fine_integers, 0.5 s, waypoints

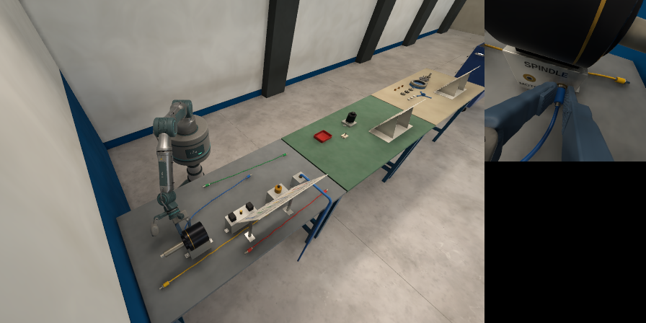R 791 -299 61, 78 6 -62, 8 -100 0, 15. Base. Camera 1374 -309 1196, -60 36 -72, 50 87 2
79092,-29898,6089,-28033,-1094,-13488,1534,0,0,0

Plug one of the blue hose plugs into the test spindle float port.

78703,-29909,6035,-27879,-1069,-13789,0,63,2,12
